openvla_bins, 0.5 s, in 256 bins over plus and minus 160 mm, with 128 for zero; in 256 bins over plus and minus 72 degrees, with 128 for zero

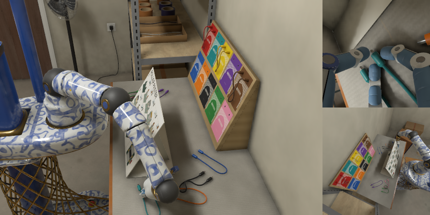R -42 294 1235, -24 15 96, 22 97 -9, 20, tips 0 -19 147, 16 6 146, -16 6 146. Base. Camera 963, -1 -82 -57

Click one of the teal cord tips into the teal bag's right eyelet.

128 129 128 128 126 127 18 128 133 128 119 121 126 138 121 126 128 128 128
